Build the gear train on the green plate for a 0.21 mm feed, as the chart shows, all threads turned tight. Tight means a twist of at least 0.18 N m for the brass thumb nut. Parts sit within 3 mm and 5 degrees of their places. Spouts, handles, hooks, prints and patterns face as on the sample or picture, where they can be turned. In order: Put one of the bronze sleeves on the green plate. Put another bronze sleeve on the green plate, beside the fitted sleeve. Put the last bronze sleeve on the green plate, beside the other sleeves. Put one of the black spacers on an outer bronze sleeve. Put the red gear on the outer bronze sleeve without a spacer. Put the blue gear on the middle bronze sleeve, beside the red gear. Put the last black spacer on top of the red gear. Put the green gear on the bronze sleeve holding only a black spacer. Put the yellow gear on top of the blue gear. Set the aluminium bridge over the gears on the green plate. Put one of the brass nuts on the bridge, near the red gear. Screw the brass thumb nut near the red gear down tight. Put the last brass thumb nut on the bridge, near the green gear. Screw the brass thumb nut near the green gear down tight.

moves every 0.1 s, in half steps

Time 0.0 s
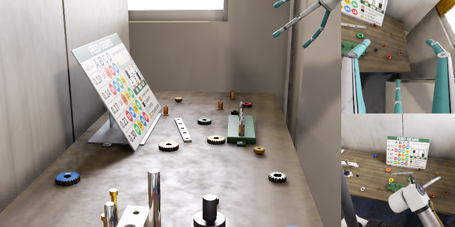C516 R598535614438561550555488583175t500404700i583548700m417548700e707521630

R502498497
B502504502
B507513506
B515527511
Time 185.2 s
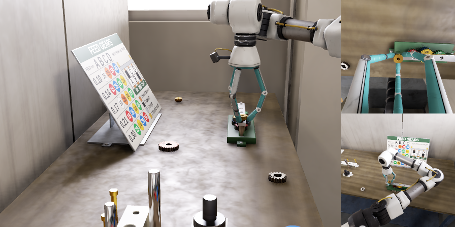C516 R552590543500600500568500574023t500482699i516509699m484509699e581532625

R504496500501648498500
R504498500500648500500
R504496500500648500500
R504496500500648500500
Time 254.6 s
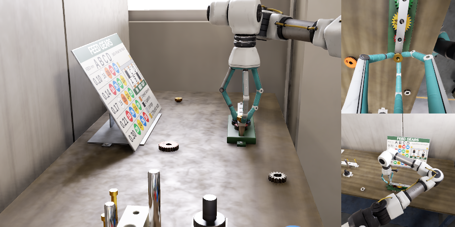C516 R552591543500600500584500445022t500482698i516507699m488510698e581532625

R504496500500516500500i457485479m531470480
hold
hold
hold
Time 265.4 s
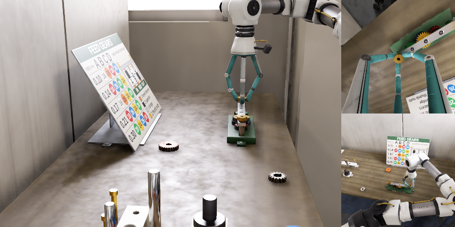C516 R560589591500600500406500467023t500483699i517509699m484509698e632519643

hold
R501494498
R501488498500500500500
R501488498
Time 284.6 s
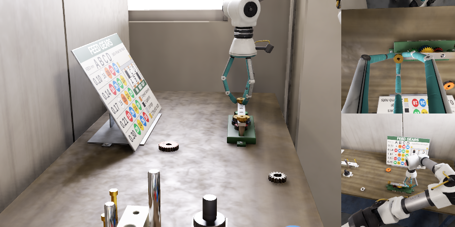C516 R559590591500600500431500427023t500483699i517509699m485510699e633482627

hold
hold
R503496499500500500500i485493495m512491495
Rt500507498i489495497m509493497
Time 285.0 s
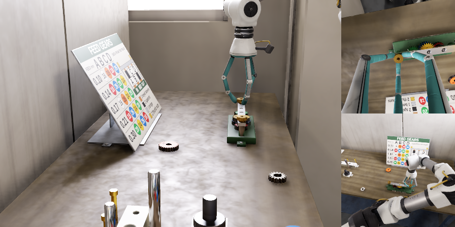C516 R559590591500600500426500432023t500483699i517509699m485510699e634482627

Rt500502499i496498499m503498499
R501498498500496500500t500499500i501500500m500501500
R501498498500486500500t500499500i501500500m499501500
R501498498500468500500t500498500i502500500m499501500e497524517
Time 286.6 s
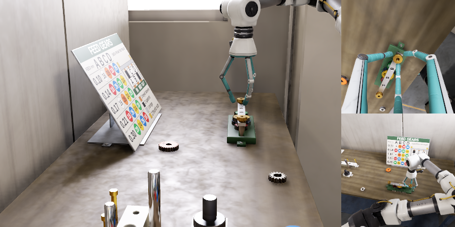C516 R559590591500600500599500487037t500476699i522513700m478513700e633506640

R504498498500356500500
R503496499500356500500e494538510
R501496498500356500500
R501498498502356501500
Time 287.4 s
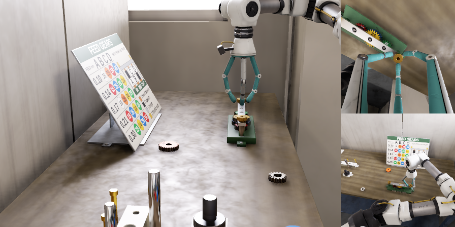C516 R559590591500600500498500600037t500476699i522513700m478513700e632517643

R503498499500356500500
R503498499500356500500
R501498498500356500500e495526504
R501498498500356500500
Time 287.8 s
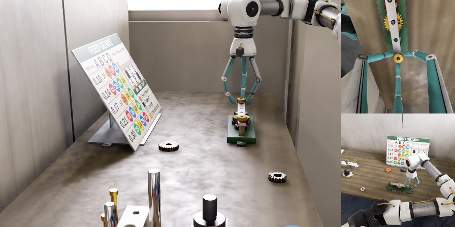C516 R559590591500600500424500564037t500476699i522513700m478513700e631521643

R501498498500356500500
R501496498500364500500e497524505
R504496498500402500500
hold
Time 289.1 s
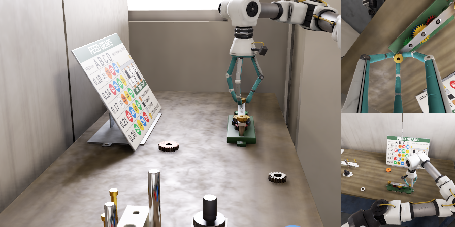C516 R559590591500600499401500487027t500480700i518510700m482510700e631526644

R501496498500522500500t500506500i499499500m505498500
R501498498500540500500t500501500i498499499m501500500
R501498498500574500500t500505498i492496497m506496498
R502498497500608500500t500509496i486494495m510493496e502484497
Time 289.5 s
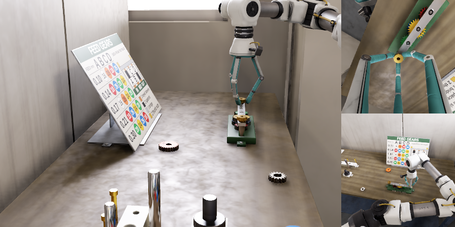C516 R559590591500600500401500516025t500482700i517509700m484509700e631524644

R501498498500632500500i487494496
R501498498500640500500e504484498
R503496499500642500500i489494497m509495497
R503496499500642500500t500509497i488494496m511494496e502482497
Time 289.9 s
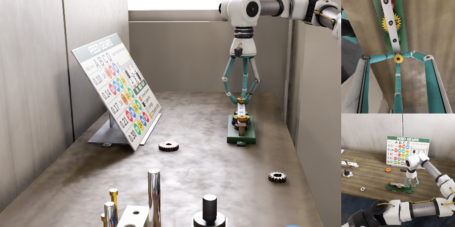C516 R559590591500600500444500583024t500482699i517509700m484509699e631521643

R503496499500644500500t500508498i489494497m509495497
R501498498500644500500t500509497i487494495m510494496e502480497
R503498499500642500500t500511497i485493495m511493496
R501498498500642500500t500512496i484493494m513493495
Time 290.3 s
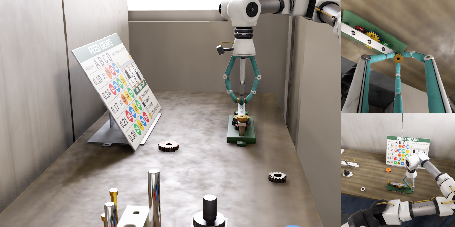C516 R559591591500600500525500597023t500482699i516509699m484508699e632517642

R503496499500642500500t500510497i487494496m511494496e504474493
R502496501500644500500t500509498i489495497m510495497
R502496501500642500500t500510497i487494496m511494496
R503496499500642500500t500511496i486493495m513493495e503470492
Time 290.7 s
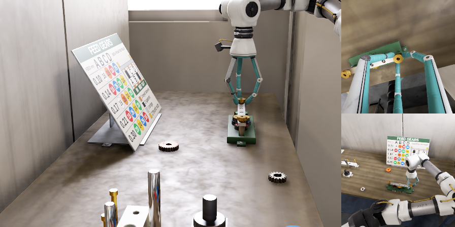C516 R559590591500600500589500545024t500482699i516509700m484508699e633511641

R503498499500642500500t500512496m514493495
R503498499500644500500i486492495
R504496500500644500500e503466488
R503496499500642500500m515493495
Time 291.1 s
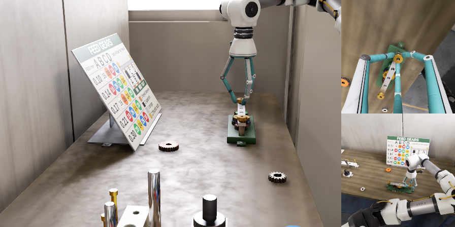C516 R559591591500600500593500463023t500482699i516509699m484508699e633505639

R504496500500642500500
R504496500500642500500e501460484
R504498500500642500500
R503498499500642500500
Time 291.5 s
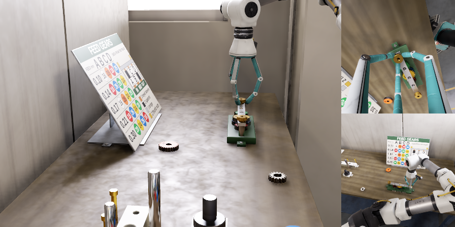C516 R559591591500600500534500406023t500483699i516510699m484509699e634498636

R503496499500642500500e498452477
R504496498500642500500
R504496498500642500500
R504498498500636500500e495450471
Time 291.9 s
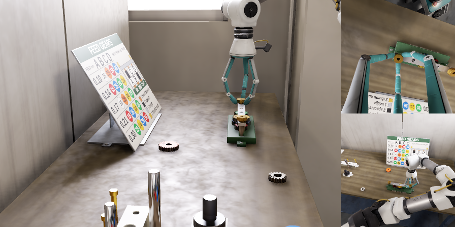C516 R559591591500600500452500412023t500483699i516509700m484509699e633488631

R503498499500596500500
R503496499499550502500t500509498i488492496m512493495
Rt500507498i490494497m510494496
hold
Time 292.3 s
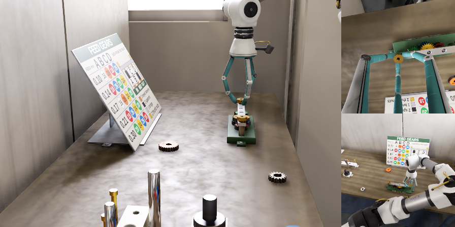C516 R559591591500600500427500432024t500482699i517509700m484509699e633484628

R503498499500500500500
Rt500505498i492496497m507495497
Rt500502499i497499499m502498499
R504496498500496500500t500499500i501500500m499500500
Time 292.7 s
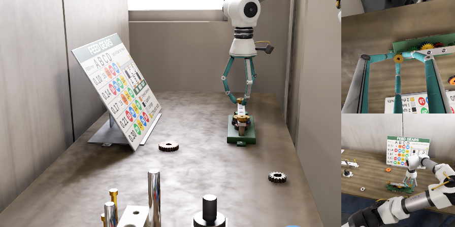C516 R559591591500600500427500432025t500482699i517510700m484509699e633484629

R504496498500486500500t500499500i501501500m499501500
R501496498500468500500t500498500i502501500m499501500
R501498498500430500500t500498500i502501500m499501500
R501498498500394500500t500495500i504502500m496502500
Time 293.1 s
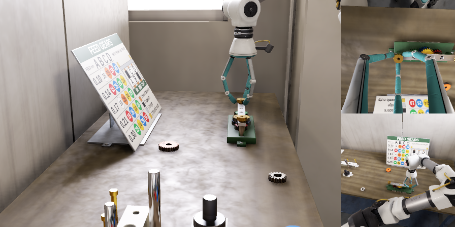C516 R559590591500600500447500415030t500479699i519511700m482511699e633486630

R503498499500368500500e499560535
R503498499502358501500
R503498499502356501500
R502498497502356501500t500499501e496556526
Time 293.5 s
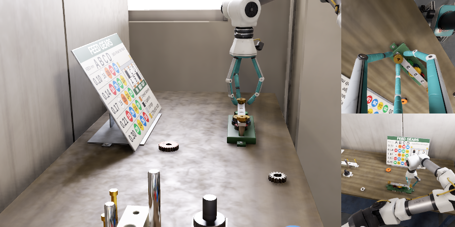C516 R559591591500600500527500404037t500476699i522512700m478512700e634495635

R502498497500356500500
R501498498500356500500
R503498499500356500500e495546518
R501498498502356501500
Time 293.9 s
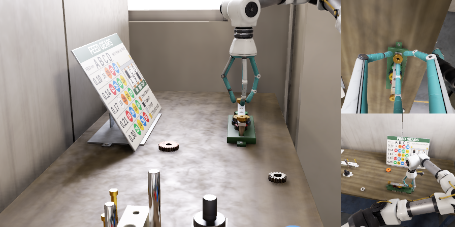C516 R559591591500600500590500457038t500475700i522512700m478512700e633503638

R501498498502354501500e494546517
R501496498502354501500
R502496497500354500500
R503498499500356500500e496538510
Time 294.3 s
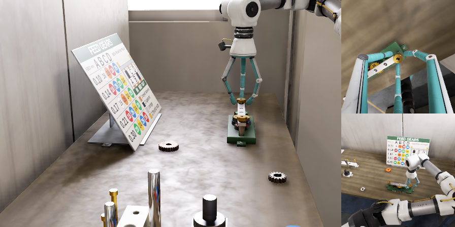C516 R559590591500600500591500541038t500475700i522512700m478512700e633510641

R503498499500356500500
R503498499500356500500
R501496498500356500500e493532507
R502498497500356500500
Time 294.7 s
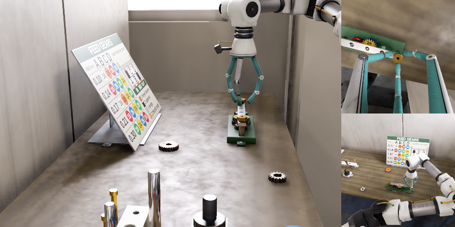C516 R559590591500600500529500596038t500475700i522512700m478512700e632515642

R501498498500356500500
R503498499500356500500e496532507
R501496498502354501500
R501498498499354502500
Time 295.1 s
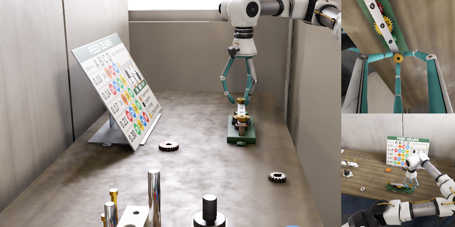C516 R559590591500600500446500584038t500475700i522512700m478512700e631520643

R501498498500354500500e493524503
R504498498500356500500
R501496498502356501500
R501498498500364500500e498520503
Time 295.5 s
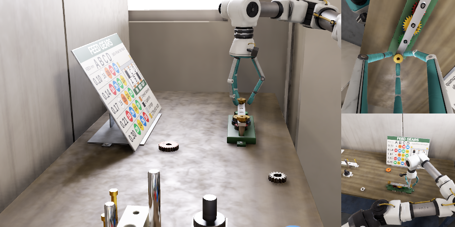C516 R559591591500600500401500514038t500475700i522512700m478512700e631524644

R503498499500402500500
R503498499
hold
hold
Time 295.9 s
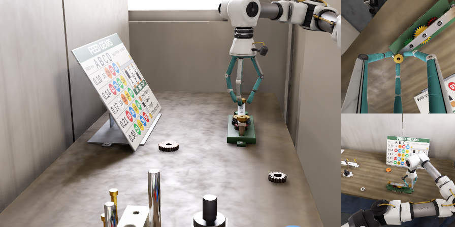C516 R559591591500600500402500482038t500475700i522512700m478512700e631526644

hold
R501498498500502500500t500504500i497499500m503499500
R501498498500504500500t500506500i495498500m505498500
R501498498500508500500t500506500i495498500
R501498498500512500500t500506500i495497500m504497500
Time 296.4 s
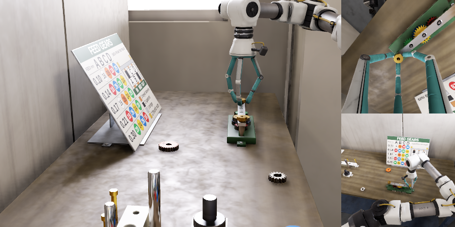C516 R559591591500600500401500484028t500480700i518511700m482511700e630526644

R501496498502522501500t500506500i495497500m504497500
R503498499502538501500t500501500i499499500m504497500
R503498499500574500500t500505498i495498498m504498499e503494499
R501498498500606500500t500509496i489495496m508495496
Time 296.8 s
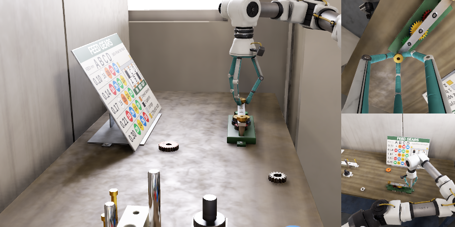C516 R559591591500600500400500506025t500481700i518510700m484510700e631524644

R501498498500630500500t500514495i484492494m513492494e503488499
R501498498500638500500
R501498498500640500500i484492495
R501496498500640500500e504480498
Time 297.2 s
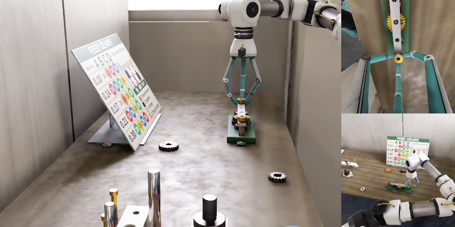C516 R559591591500600500433500575023t500482699i517509699m485509699e631521643

R501496498500640500500
R501496498500640500500
R502498501500640500500e505478496
R502498501500640500500
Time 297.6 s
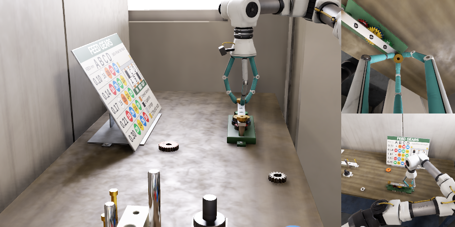C516 R559591591500600500510500599023t500482699i516509700m484509699e632517642

R502498501500640500500
R502498501500640500500e503474495
R503498499500640500500
R504498500500640500500
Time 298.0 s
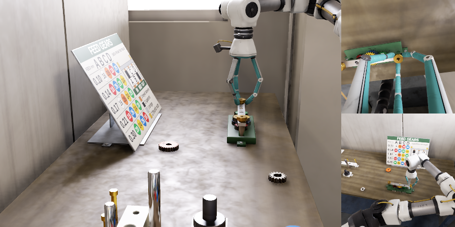C516 R559591591500600500580500560023t500483699i516510700m484509699e632512642

R504498500500640500500e504470490
R504496500501640498500
R504496500501640498500e499470490
R504498500500640500500
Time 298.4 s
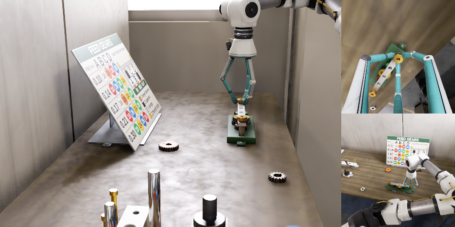C516 R558591591500600500598500481023t500483699i516510700m484509699e633506640

R504498500500640500500
R504498500500636500500e502464485
R504498500500612500500i486491494m514492495
R504498498500584500500
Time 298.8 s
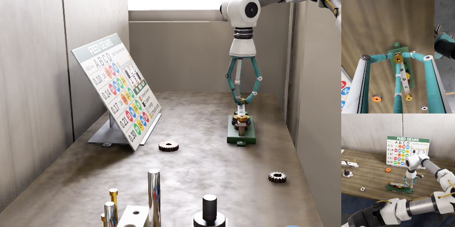C516 R558591591500600500555500417023t500483699i516510700m484510699e634500637

R504498498500548500500
hold
hold
Rt500512497i485493495m513490496
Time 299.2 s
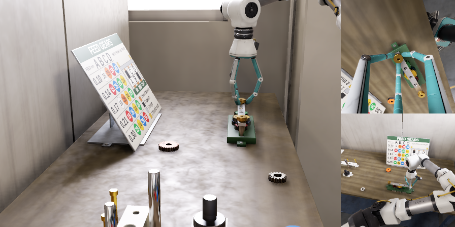C516 R559591591500600500537500407023t500483699i516509699m485510699e634498636

hold
Rt500509498i489494497m510493497
Rt500503499i497498499m504498499
R503498499500496500500t500500499i501500500m500501500
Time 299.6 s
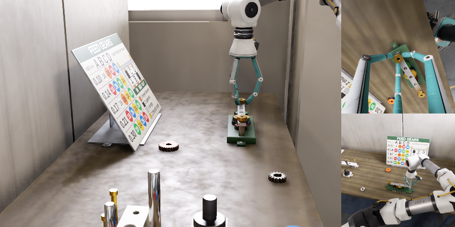C516 R559591591500600500537500407024t500482700i516510700m484509699e634498636

R503498499500486500500t500499500i501500500m499502500
R503498499500472500500t500499500i502500500m499502500
R503498499500450500500t500498500i502501500m498502500
R504498498500430500500t500495500i504502500m496504500e494530513
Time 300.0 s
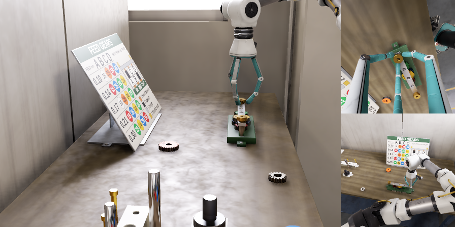C516 R559591591500600500550500413029t500480700i518510700m482510699e634499637

R503498499500416500500m495504500
R501498498502416501500
R501498498502440501500t500499500m499500501
Rm500500501
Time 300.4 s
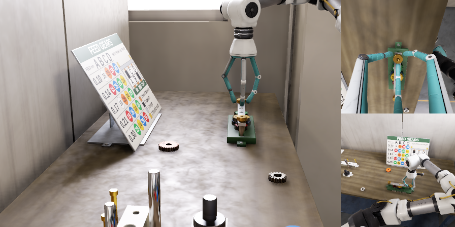C516 R559591591500600500583500445037t500475700i522512700m477513699e633503639

hold
hold
R503498499500500500500m499501500
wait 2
R501498498t500503500i497498500m502499500
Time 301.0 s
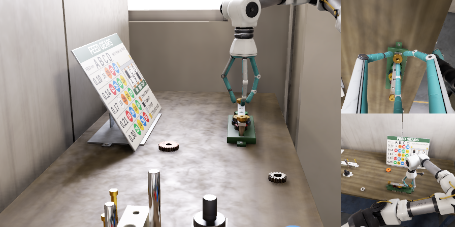C516 R559591591500600500586500448038t500475700i522512700m477513699e633504639

Rt500506500i495497500m504498500
hold
Rt500506500i495497500m504498500
Rt500501500i495497500m504498500
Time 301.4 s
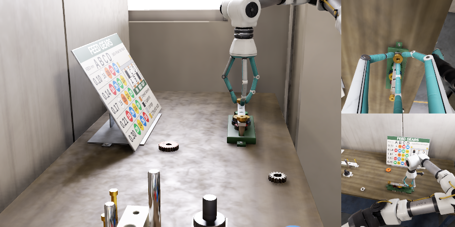C516 R559591591500600500586500448027t500481700i517509700m481511699e633504639

Ri499500499m504498500
Ri499500499m504498500
Rt500514495i484491494m513493495
Rt500524491i472484488m524486489
Rt500526490i470482486m527484487
Rt500524491
R504498498500502500500t500523492m527485488
